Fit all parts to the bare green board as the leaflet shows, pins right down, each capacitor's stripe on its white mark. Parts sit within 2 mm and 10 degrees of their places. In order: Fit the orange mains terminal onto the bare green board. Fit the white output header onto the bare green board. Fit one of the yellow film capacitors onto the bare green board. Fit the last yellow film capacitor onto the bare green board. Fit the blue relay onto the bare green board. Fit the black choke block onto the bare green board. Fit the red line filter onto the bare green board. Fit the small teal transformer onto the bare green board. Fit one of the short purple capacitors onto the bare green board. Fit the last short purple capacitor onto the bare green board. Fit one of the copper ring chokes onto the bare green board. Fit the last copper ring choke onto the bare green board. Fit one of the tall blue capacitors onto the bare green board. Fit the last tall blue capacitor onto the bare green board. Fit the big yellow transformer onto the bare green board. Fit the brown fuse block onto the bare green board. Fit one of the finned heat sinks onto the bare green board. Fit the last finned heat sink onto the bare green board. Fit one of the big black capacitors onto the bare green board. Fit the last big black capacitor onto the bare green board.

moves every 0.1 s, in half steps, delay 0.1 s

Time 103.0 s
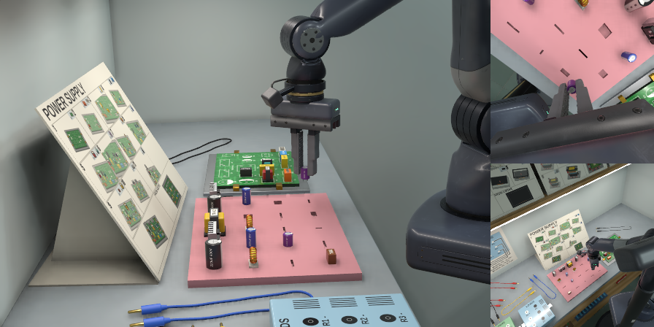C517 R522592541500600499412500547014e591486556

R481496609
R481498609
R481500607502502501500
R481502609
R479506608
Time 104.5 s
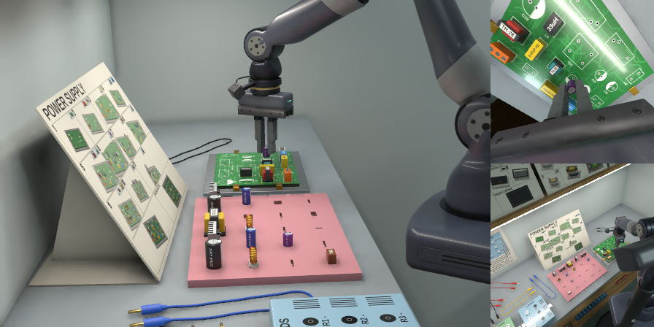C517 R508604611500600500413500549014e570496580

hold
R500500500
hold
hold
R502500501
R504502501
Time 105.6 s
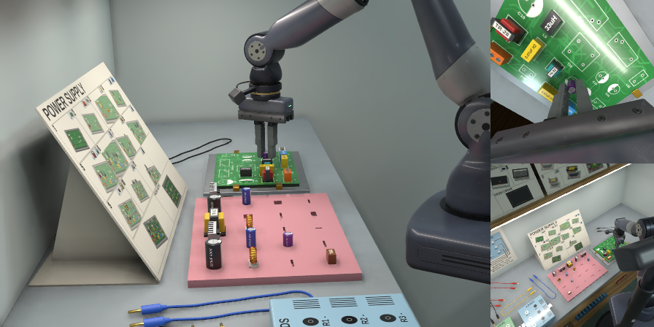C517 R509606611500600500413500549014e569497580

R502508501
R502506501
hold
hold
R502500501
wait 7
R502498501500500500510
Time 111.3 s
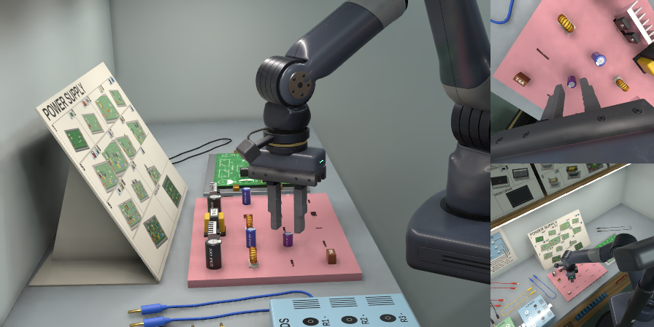C517 R512605503500600501411500546028e571496537

R501512502
R502508501500500500471
hold
hold
hold
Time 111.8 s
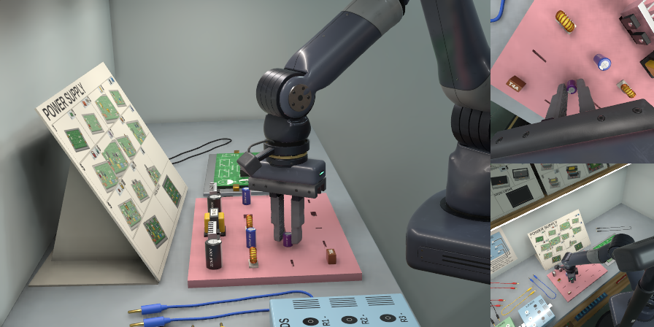C517 R512609503500600501411500546015e569497536

R499496502
R499486502
R501474502
R503458513500508500500
R501448525500520500500
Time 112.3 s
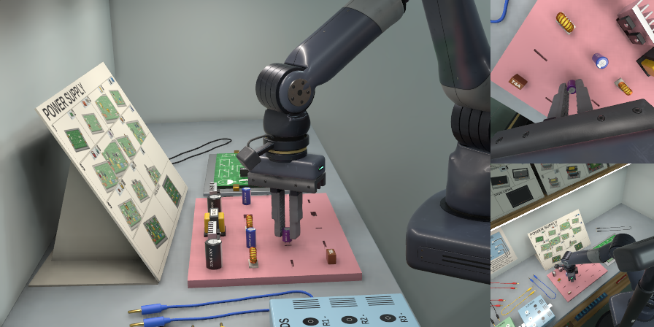C517 R511606503500600501411500546014e571496537

R499452541500532500500
R499462556500542500500
R500472568500552500500
R498480574500558500500
R498484576500560500500
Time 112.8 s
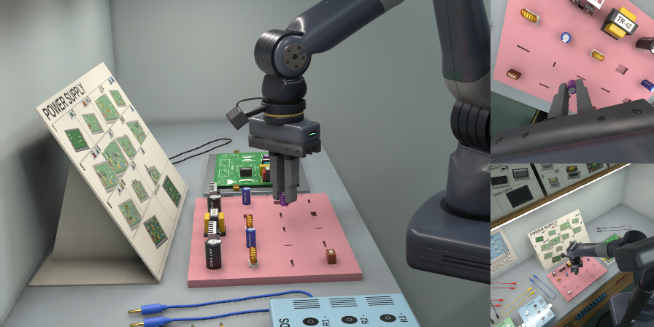C517 R511595515500600500431500572014e577492545

R500488575500558500500
R500492575500558500500
R498492576500558500500
R498494576502558499500
R500494577502558499500
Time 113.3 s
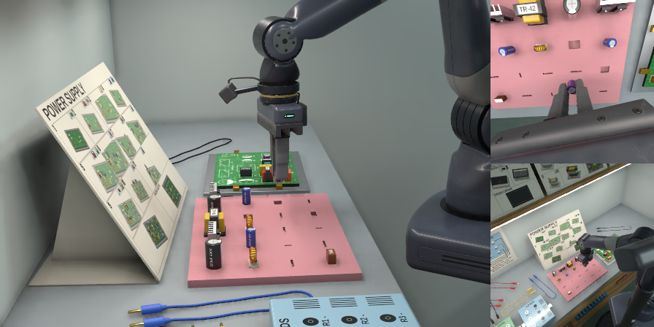C517 R511592536500600499481501598014e581489553

R500496577500560500500
R500496575500558500500
R498498574500558500500
R498498576502558501500
R500498577502558501500
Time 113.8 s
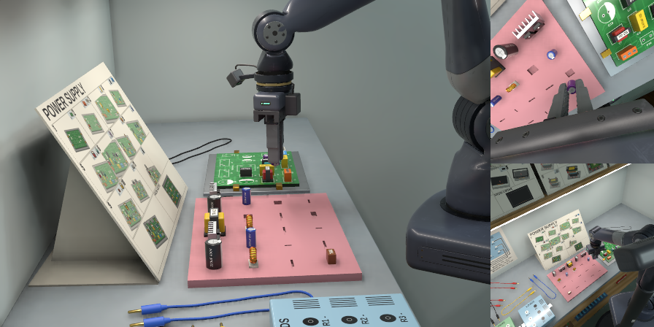C517 R510591556501600499536500593014e583489559

R500500575500558500500
R498500574500558500500
R498500576502558501500
R498502574502558501500
R500504575500558500500
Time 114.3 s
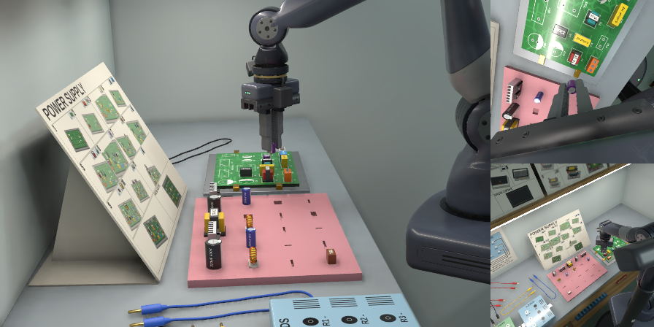C517 R509591577500600500580500559014e581489565

R500504577500560500500
R498504576500560500500
R498506574502558501500
R498510574502558501500
R498512576500558500500
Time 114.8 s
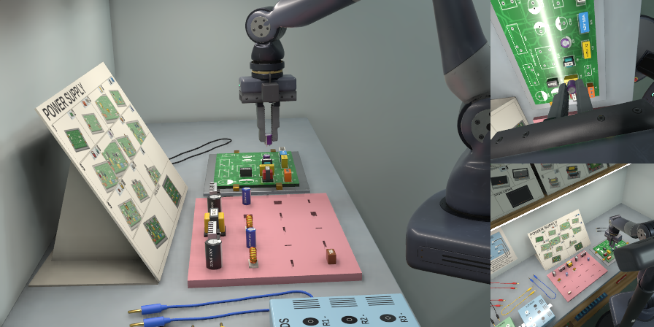C517 R509593598500600499600500507014e578491572

R498516574500556500500
R500524566502550501500
R500530554502542501500
R500534537500530500500
R500534523500518500500
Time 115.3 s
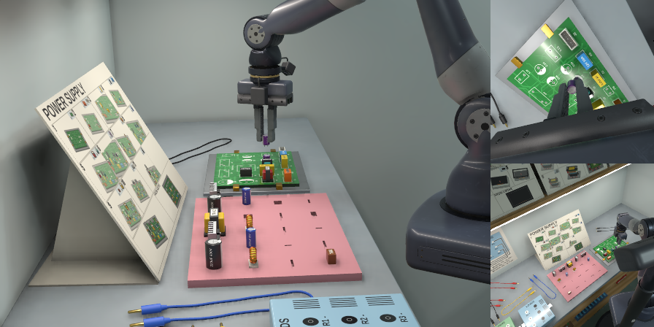C517 R508599616500600500591500458014e572496581

R501524511502508501500
R501512502
hold
hold
hold
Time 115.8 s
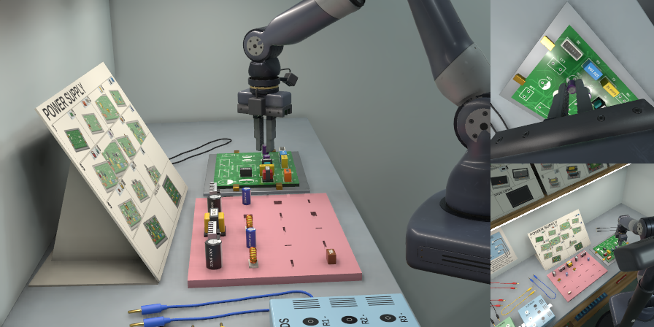C517 R508604619500600500587500451014e569498584

hold
hold
R502498499
hold
hold
R502500499
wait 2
R502500501
R502502501500498500500
R502506499
R502508499
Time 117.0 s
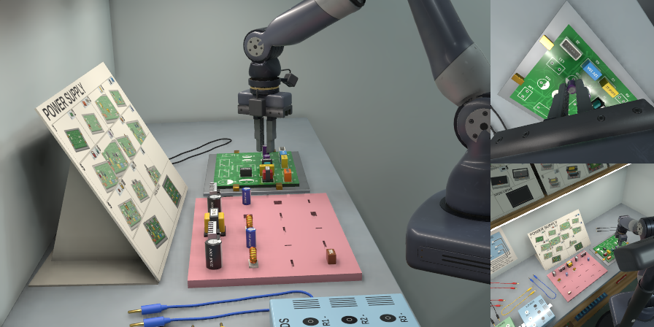C517 R508605619500600500587500451014e569498583

R502508501
R502508501
R502510501
R502508501
R502504501
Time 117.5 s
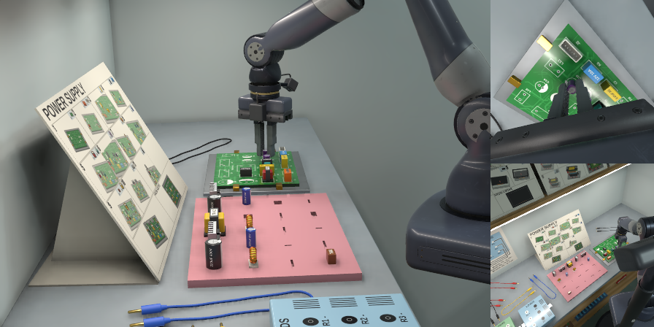C517 R508608619500600500587500452014e568499584

hold
hold
R502500501500500500510
R502500501500500500509
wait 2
R501492498
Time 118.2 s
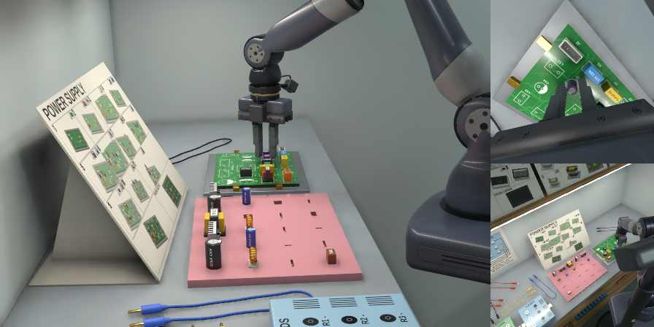C517 R509608619500600500587500452023e567499584

R502480499
R502468494
R501456488500498500500
R499454465500496500500
R498462433500492500500
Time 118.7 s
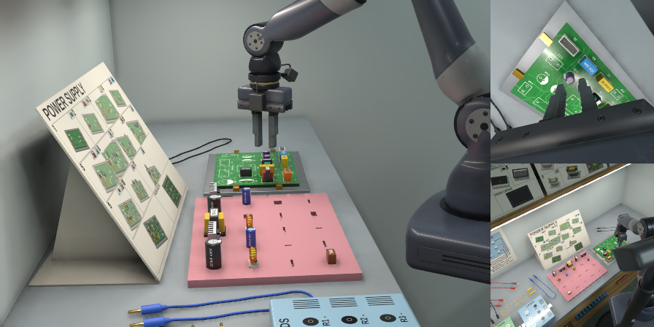C517 R508600617500600500588500452023e570497582

R494474407500490500500
R493482396500488500500
R493486388498486499500
R493490388498486501500
R493492388498488501500
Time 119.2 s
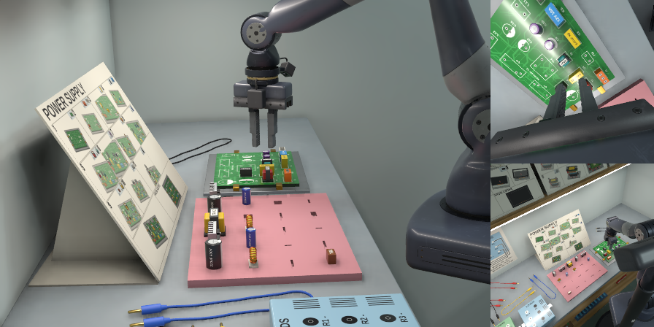C517 R506595590500600501593500462023e575492571

R495496391498488499500
R493496390500486500500
R493496390500486500500
R493498388498488499500
R493498388498488499500
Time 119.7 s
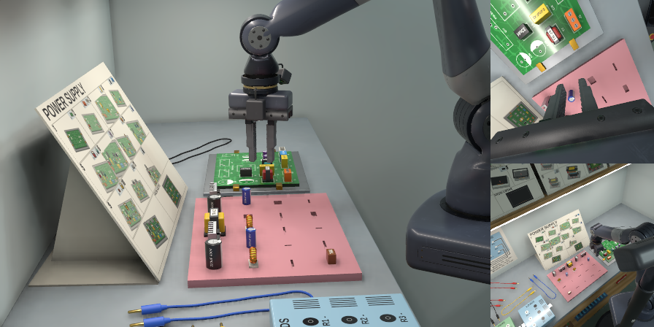C517 R504594559500600501597500474023e577491560

R493498390498488501500
R493500390498488501500
R493500390498486499500
R493500388498486499500
R491500388498488499500
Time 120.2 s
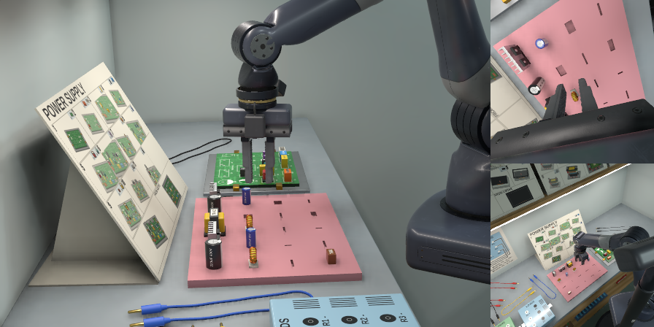C517 R501594529500600501599500486023e573493550

R493502390498488499500
R493504390498486499500
R494504393499486502500
R493508398499488502500
R493510411498490499500
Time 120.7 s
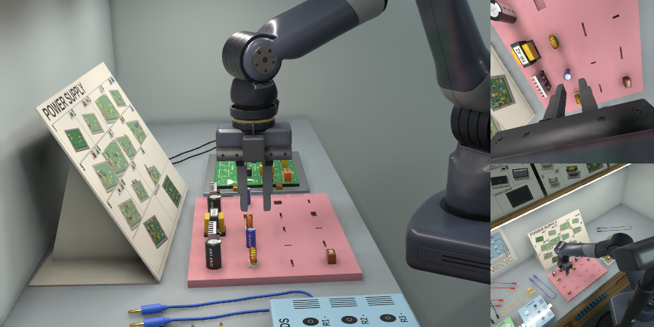C517 R499595498500600501600500498023e567499537

R495514434498492499500
R498516462
R500512484
hold
hold
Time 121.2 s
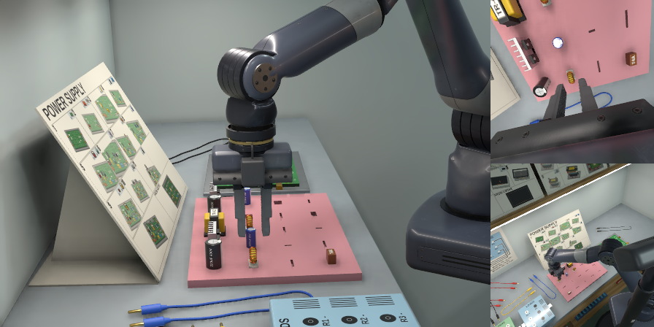C517 R498599485500600500600500503023e563504528

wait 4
R501498504
hold
hold
hold
R500510500
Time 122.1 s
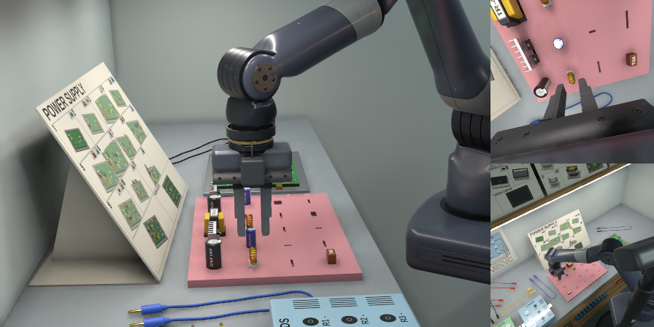C517 R498599486500600500600500503023e563504528

R499522502
R499530502
R499534502
R499530502
R501520502
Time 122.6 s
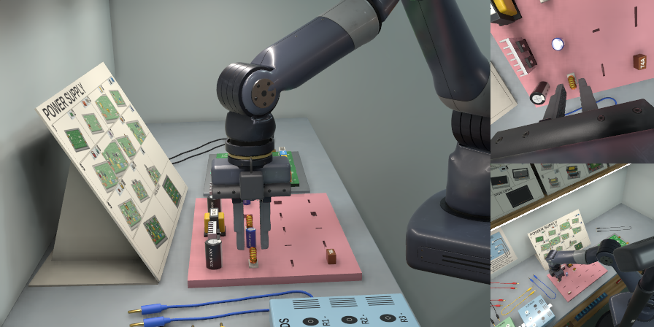C517 R497605486500600500600500503023e561506527

R502512501
R502506501
hold
hold
R502498501500500500476
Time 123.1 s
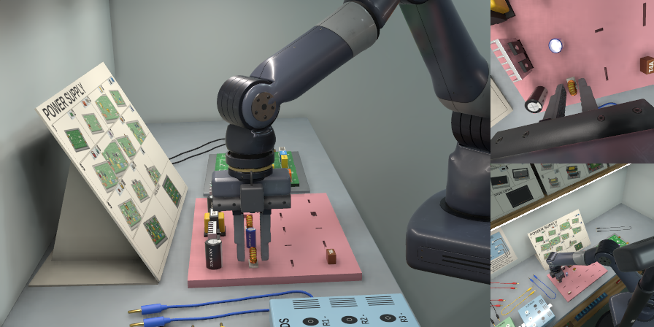C517 R497608486500600500600500503023e559507526

hold
hold
hold
R499496502
R499488502
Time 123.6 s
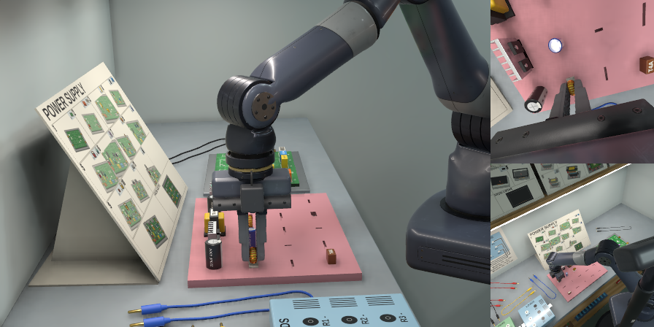C517 R497608486500600500600500503010e559507526

R501474504
R503454513
R505440526
R507438556
R508448583
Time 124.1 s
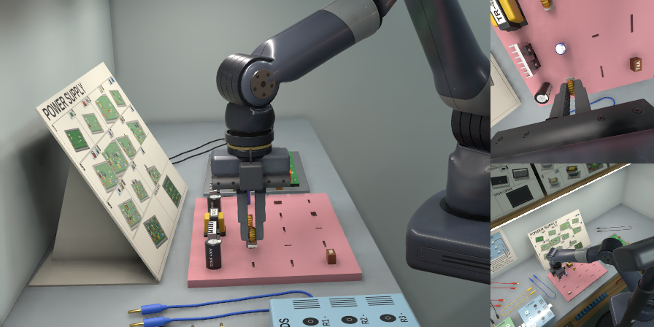C517 R497599489500600500600500502010e563504530

R508460600
R509472604
R509480610
R510486608502502501500
R509488612
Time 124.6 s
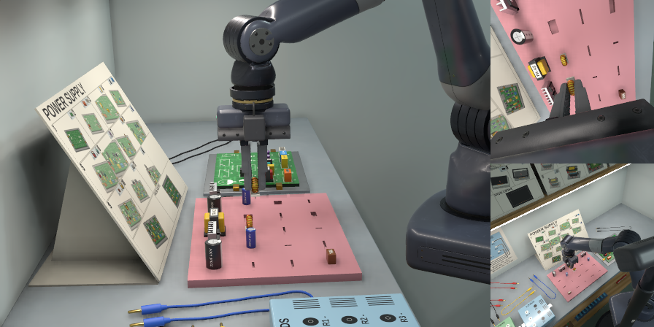C517 R499589514500600500600500503010e571495544

R509490610
R510494608
R510496608
R510496608
R509498610
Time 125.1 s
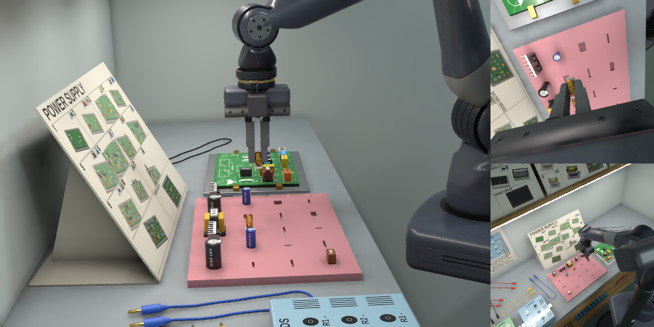C517 R502587545500600500600500502010e577490555

R509498612
R509500610
R509502610
R509504612
R509504610502502501500
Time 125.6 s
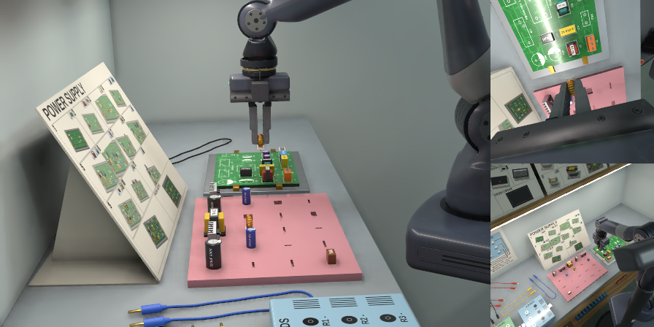C517 R504587575500600500600500502010e579490564

R510506608
R510508608
R509512612
R509516610
R509524604
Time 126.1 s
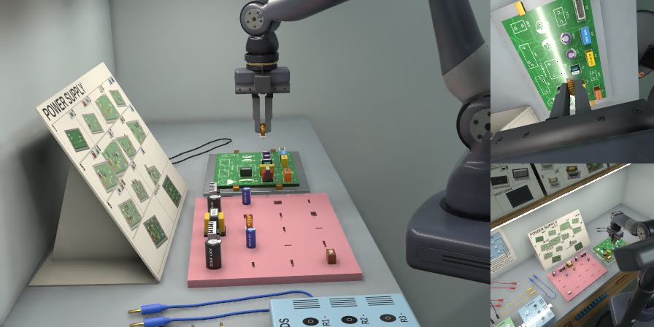C517 R507590605500600500600500501010e576492575

R508536593
R506546576
R505546551
R503540526
R502526507
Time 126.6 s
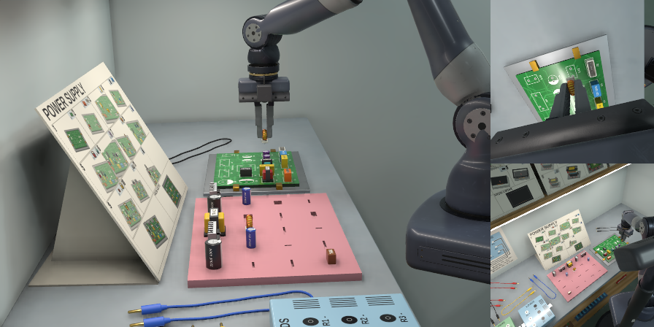C517 R508600628500600500600500501010e569499587

R502514501
hold
hold
hold
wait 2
R501498496
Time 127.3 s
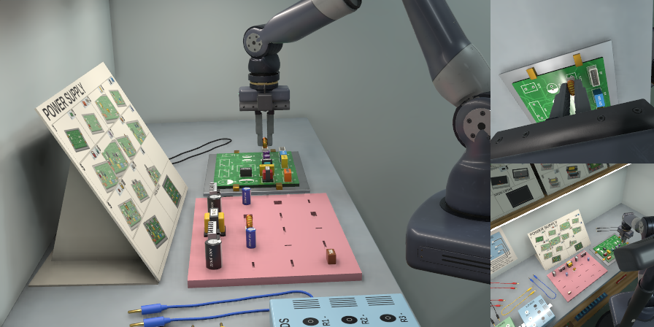C517 R508604629500600500600500501010e568500588

hold
hold
hold
R502500501
R504502501
R504506501
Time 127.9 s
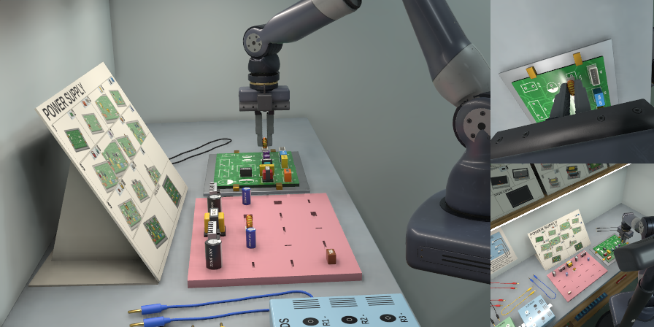C517 R508604628500600500600500501010e568500588

R502508501
R502508501
R502508499
R502506499
R502506501
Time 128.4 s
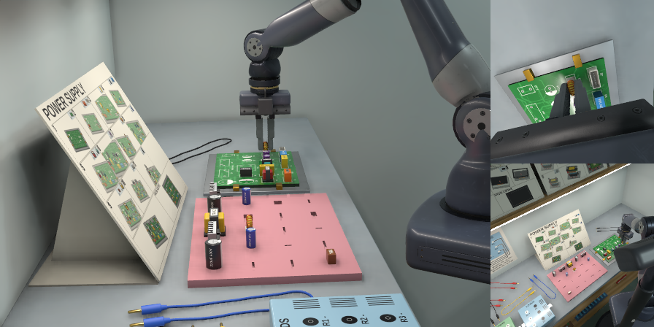C517 R509607628500600500600500501010e567500589

R502506501
hold
hold
R502498501
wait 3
R502500501500500500510
R502500501500500500509
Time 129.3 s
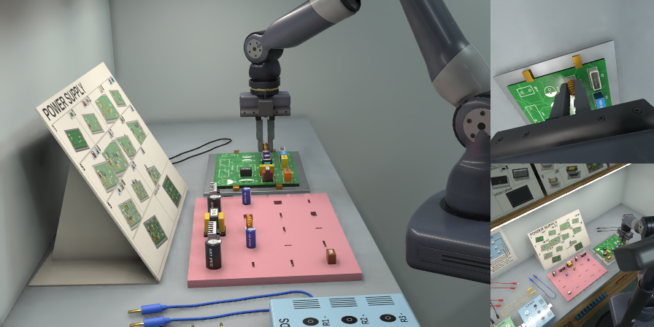C517 R509607629500600500600500501012e567501589

hold
R501498498
R501494498
R502486499
R502476499
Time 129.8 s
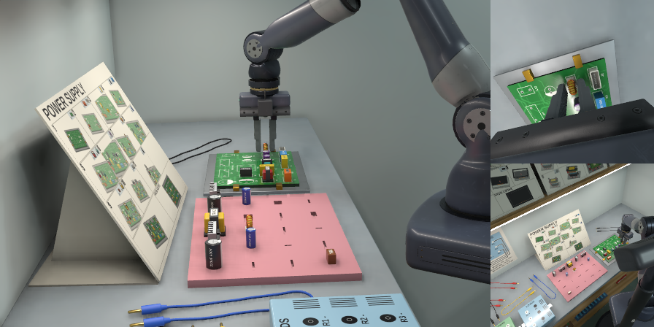C517 R509607628500600500600500501019e567501589

R500462492
R500456477
R497460451
R495470426
R492478409
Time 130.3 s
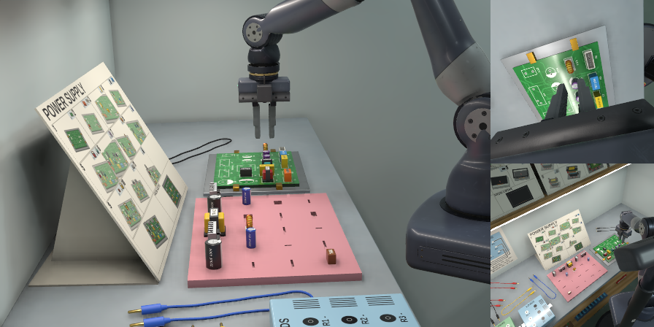C517 R508597621500600500600500501019e571497584

R491484398500500500505
R491490398
R491494396
R491494396
R493496398498498501500
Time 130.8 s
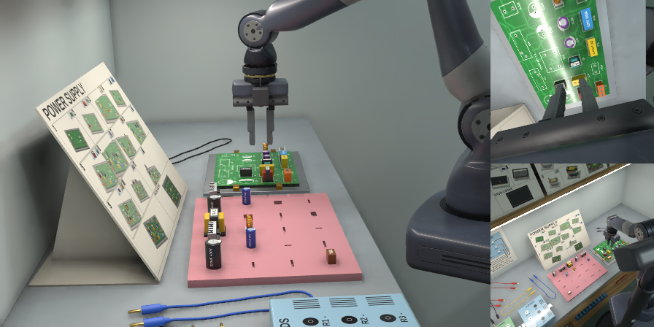C517 R505594593500600501600500501024e575492572

R493498398
R491498396
R491498398
R491498398498500499500
R491500396498498499500
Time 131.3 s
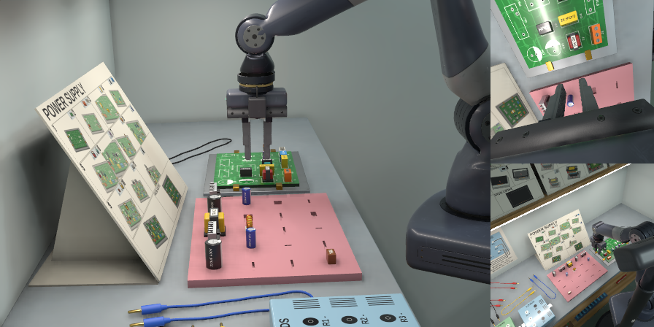C517 R502594565500600501600500502024e575491562

R491500396
R491502398
R491504396
R490504400
R492506407
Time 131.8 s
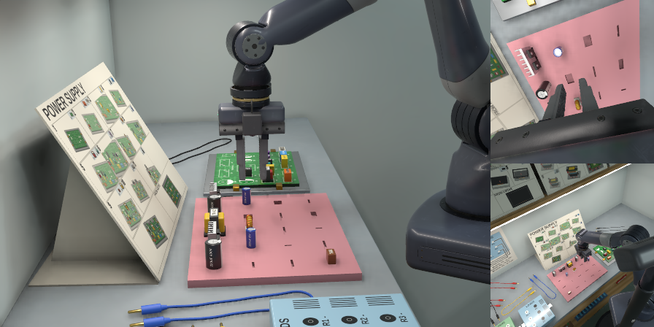C517 R499594536500600501600500502024e572493552

R493510419498498499500
R494514438
R497516464
R500512484
R502506494
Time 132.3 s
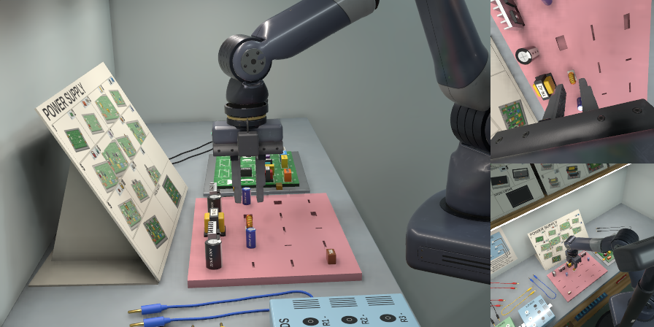C517 R497598519500600500600500503024e567497544

hold
hold
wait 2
R501500504
hold
R501498502
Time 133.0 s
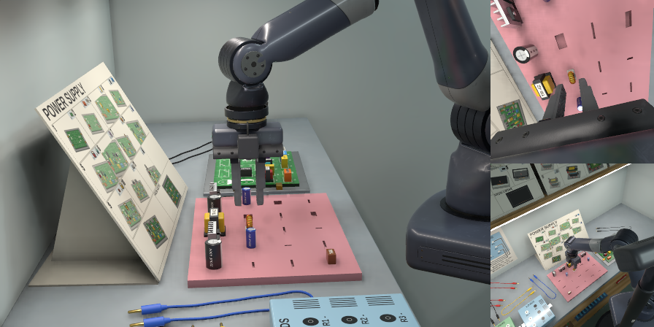C517 R497599519500600500600500503024e566497544

hold
hold
R502510501
R501522502502502501500
R501530502
R502532501
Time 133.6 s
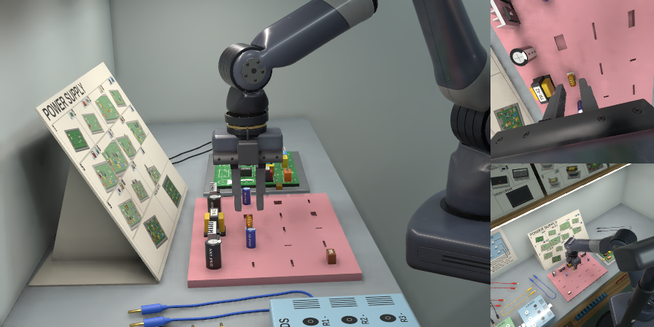C517 R497602519500600501600500503024e565498543

R502528501
R502520501
R501512502
R501506502500500500475
R502502501
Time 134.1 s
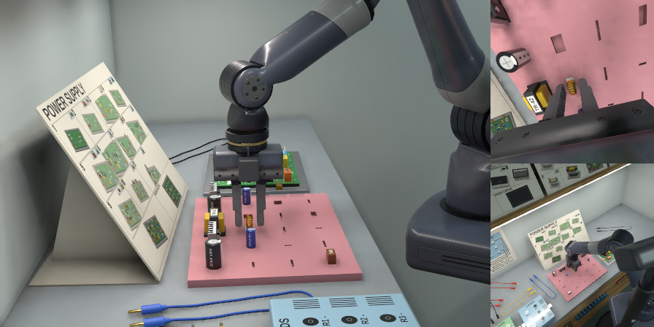C517 R497608519500600501600500502024e562500542

hold
hold
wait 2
R501496502
R501488502
R501474502
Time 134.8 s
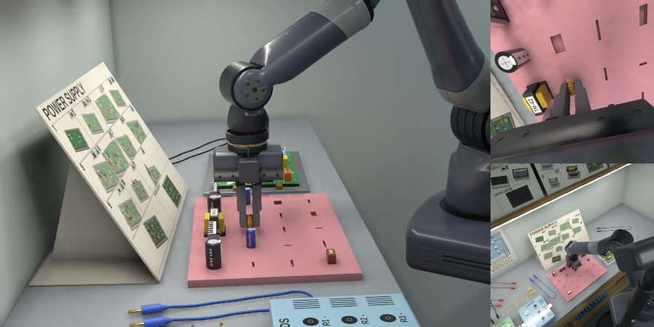C517 R497608519500600501600500503010e562500542

R501456513500494500500
R500442531500488500500
R495444565500476500500
R492454595500462500500
R490468618500454500500
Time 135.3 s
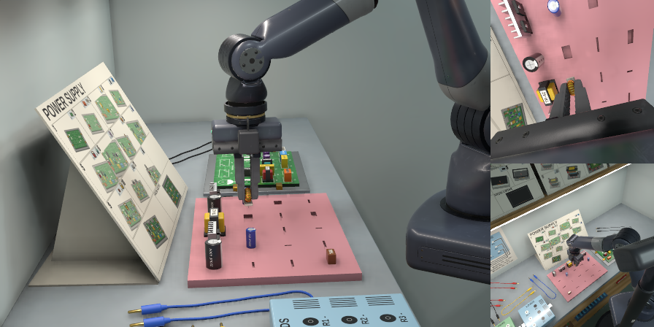C517 R496597526500600501599500513010e567496547

R490478626500450500500
R490486628502450501500
R489490630502450501500
R491494632502448501500
R491496632502446501500
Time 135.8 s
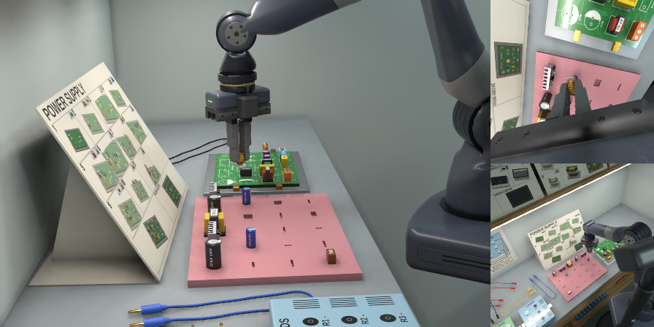C517 R493591560500600500583500556010e569494560

R491500632502448501500
R489502632502448501500
R489504630502448501500
R489506630502448501500
R489512630502448501500
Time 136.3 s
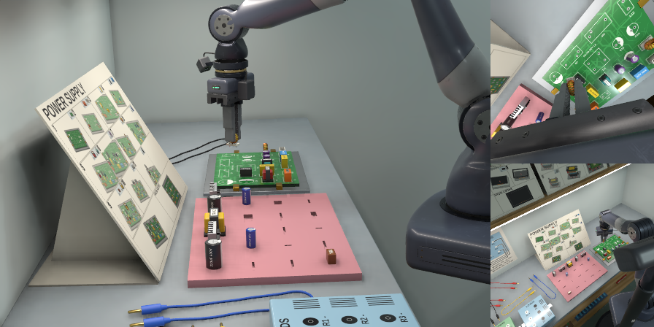C517 R490591596500600500546500589010e565498573

R490520626502450501500
R493530610502456501500
R494538592502464501500
R495538555502476501500
R499536527500488500500
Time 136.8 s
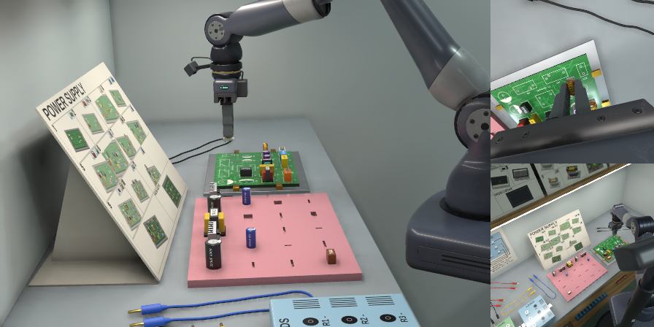C517 R488598627500600500505500600010e557508589

R500524508
R499512502
R502504499
hold
hold
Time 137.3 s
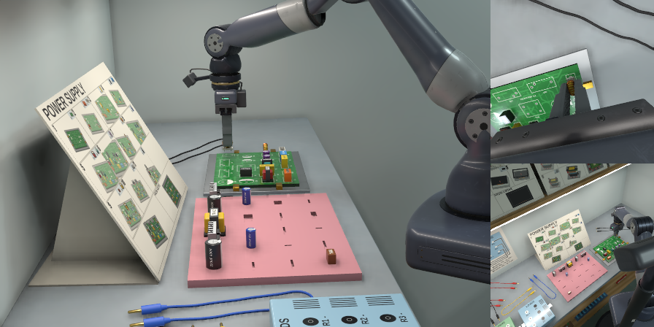C517 R487604631500600500500500600010e554511592

hold
hold
hold
R503498497
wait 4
R504502501
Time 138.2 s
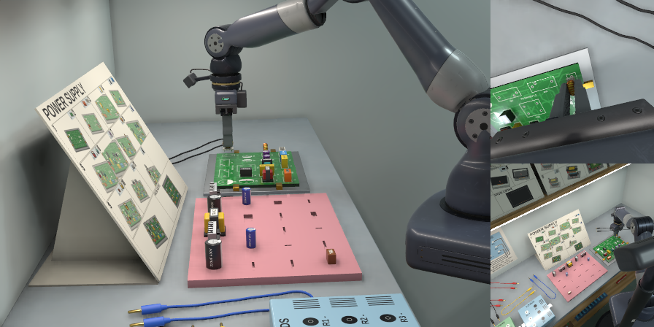C517 R487604631500600500500500600010e555511592

R504506501
R504506501
R502506501
R502508499
R502508499
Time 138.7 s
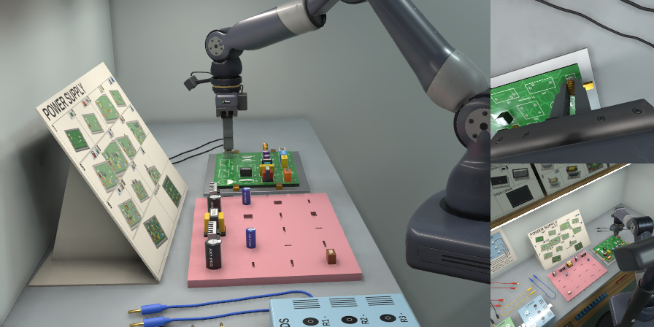C517 R488606631500600500500500600010e554511592

R502508501
R502506501
hold
hold
R502500499500500500510
R502500499500500500509
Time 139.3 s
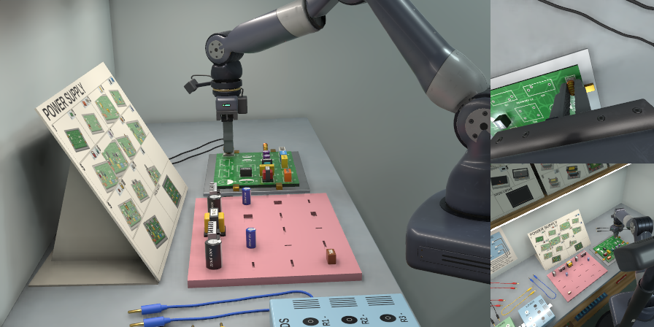C517 R488608631500600500500500600010e554512592

hold
hold
R502492501
R502482501
R502466499
